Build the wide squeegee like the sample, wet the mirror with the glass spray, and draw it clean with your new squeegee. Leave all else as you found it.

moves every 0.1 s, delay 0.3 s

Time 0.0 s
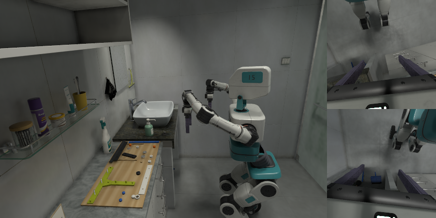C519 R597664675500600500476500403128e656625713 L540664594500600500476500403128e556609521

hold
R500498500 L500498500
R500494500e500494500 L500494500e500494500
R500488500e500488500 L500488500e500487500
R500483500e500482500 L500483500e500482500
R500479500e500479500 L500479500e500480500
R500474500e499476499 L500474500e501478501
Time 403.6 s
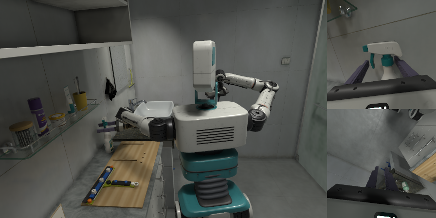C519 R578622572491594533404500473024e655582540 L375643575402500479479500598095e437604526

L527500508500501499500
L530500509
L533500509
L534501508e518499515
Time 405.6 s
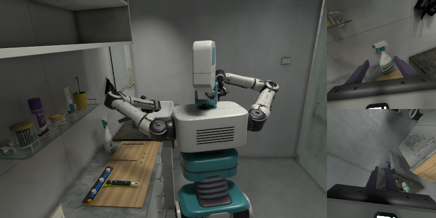C519 R578622572491594533404500473024e655582540 L426626569413541526533509594095e429574507

L546480479496514488500e502481479
L544481480496513488500
L537484483497511489500
L529487487498508492500
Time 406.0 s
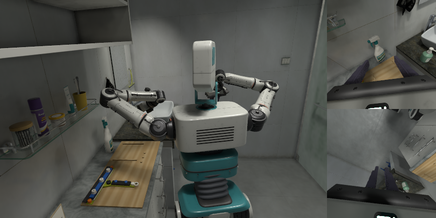C519 R578622572491594533404500473024e655582540 L445617559430558541554506584095e428567497

L519492492498505495500
L510496496499503497500
hold
hold
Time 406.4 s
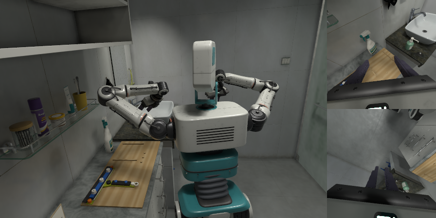C519 R578622572491594533404500473024e655582540 L461610551446569549568501573095e428563491

hold
hold
B500500502
B499500507
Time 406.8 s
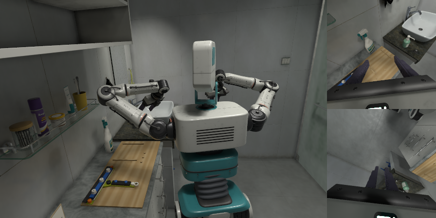C519 R578622572491594533404500473024e655582540 L464609550450570550570500571095e428562490

B497500514
B495500522
B493500530
R499500500 B492500537
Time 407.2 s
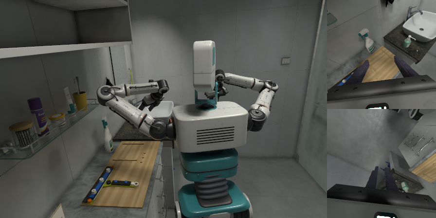C519 R576622572490594533404500472024e654582540 L463609549449570549569500572095e427562489

B491499544
L500500499 B490499551
B488499557
B487500562
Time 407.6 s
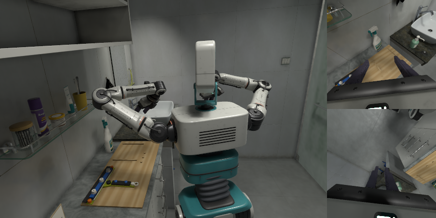C519 R566622571487594532407500463024e647582546 L455609537444570544562500579095e426562475

R499499499 B486500566
B486499571
B485498575
L500499499 B484499578
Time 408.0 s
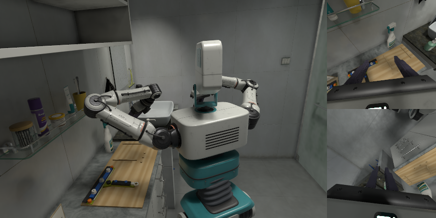C519 R547622567482594529415500447024e632582556 L444609513437570533547500588095e426562449

B483499580
B483499582
B483499583
B483499583
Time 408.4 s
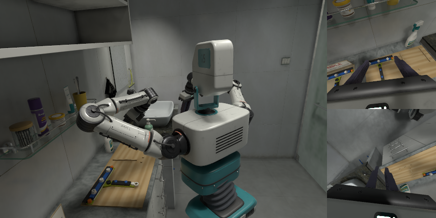C519 R524622557476594524430500429024e610582566 L437609480431570518525500597095e434563415

B483498583
L500500500 B483498581
R500500500 B483499579
B484499577
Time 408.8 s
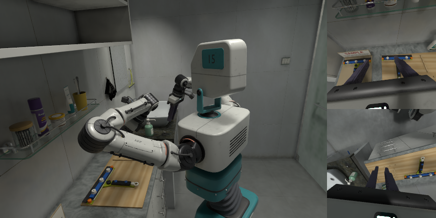C519 R505622542471594518447500415024e584582570 L437609448429570503503499600095e451563379

B485499574
B486499569
L500500501 B487499564
B488499560
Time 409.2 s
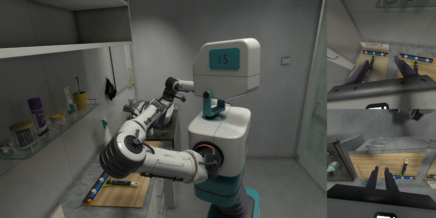C519 R487622518468594510472500404024e558581567 L447609410431570484476499597095e476563350

R500500501 B489500554
B490500548
B491500541
L500500501 B493500534
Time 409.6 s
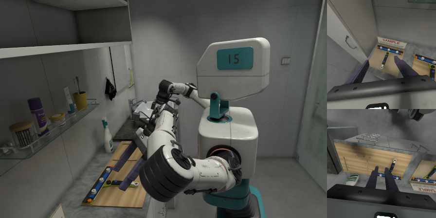C519 R479622500466594503491500400024e538581561 L459609386435570471458499591095e500563332

R501500501 B495500526
L499500501 B496500519
B497500512
R500500501 L500500501
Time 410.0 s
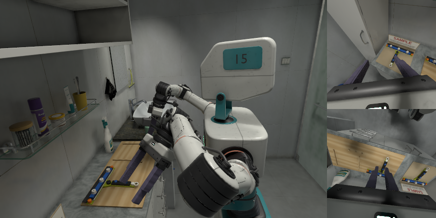C519 R475622487466594499503500400024e526582555 L470609372439570463448499585095e518563323

hold
hold
hold
hold
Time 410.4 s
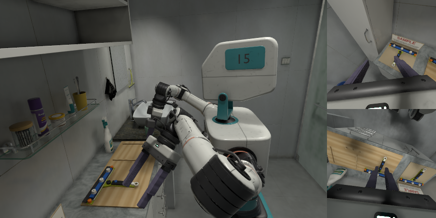C519 R475622484466594498506500400024e523582553 L473609369440570461445499584095e524562321

R501500497499500500500
R502502493497499499526
R504504482493498497500
R506505471488497495500
R510506459483497493500
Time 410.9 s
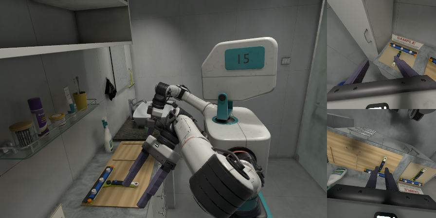C519 R475622484466594498506500400024e523582553 L472609369441570461445500584095e523562321

R513506450480496492500
R514503446477496491500
R515498445476497490500e492518497
R515493447476499490500e493517497
